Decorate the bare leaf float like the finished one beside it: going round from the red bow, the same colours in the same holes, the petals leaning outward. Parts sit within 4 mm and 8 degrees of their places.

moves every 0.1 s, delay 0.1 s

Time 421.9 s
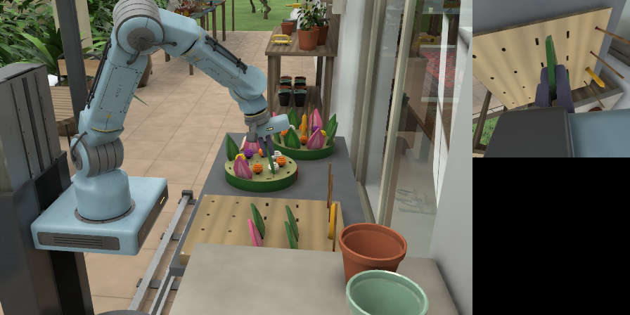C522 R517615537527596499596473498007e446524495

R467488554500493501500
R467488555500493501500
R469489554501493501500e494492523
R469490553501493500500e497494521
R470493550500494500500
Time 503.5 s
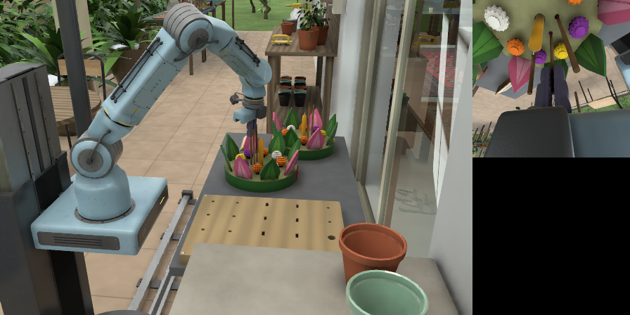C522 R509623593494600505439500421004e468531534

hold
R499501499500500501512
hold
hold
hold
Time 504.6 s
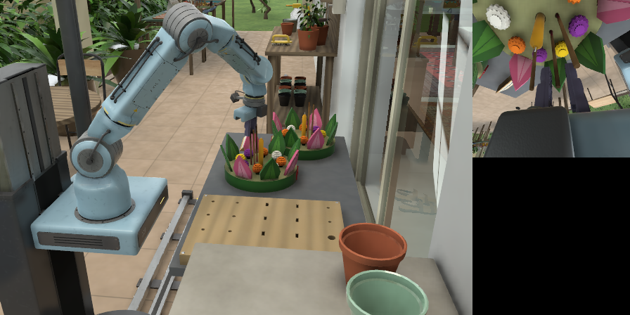C522 R509621593494600505439500421018e468531534

R490465493500500500540
R478464485500500500540e467477486
R472469483e464478486
R476477485e468482490
R484486491
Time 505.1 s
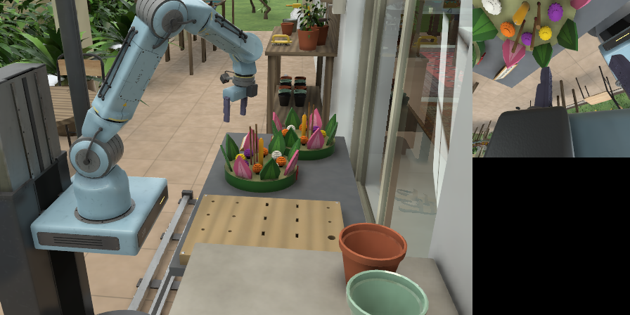C522 R500603587494600504439500421072e454521530

hold
hold
hold
R500500500
hold
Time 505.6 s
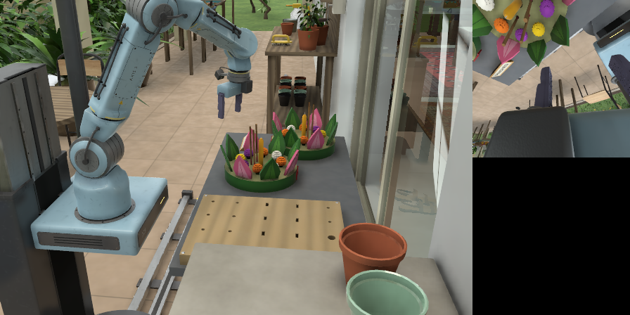C522 R497600585494600504439499421072e448518529

hold
hold
hold
hold
hold
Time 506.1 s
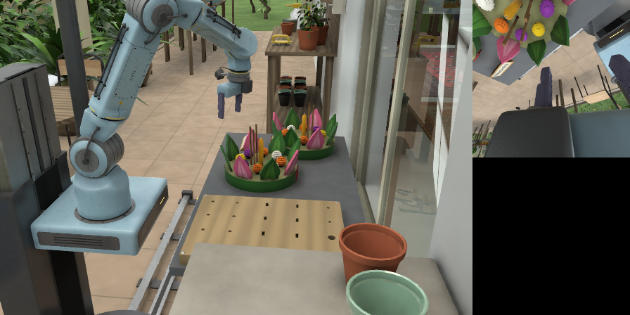C522 R497600585494600504439499421072e448518529

hold
hold
hold
hold
hold
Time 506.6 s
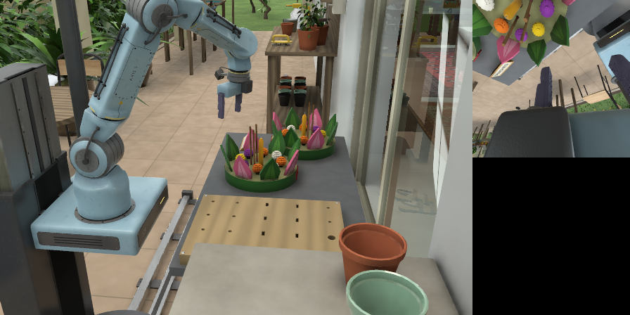C522 R497600585494600504439499421072e448518529

done
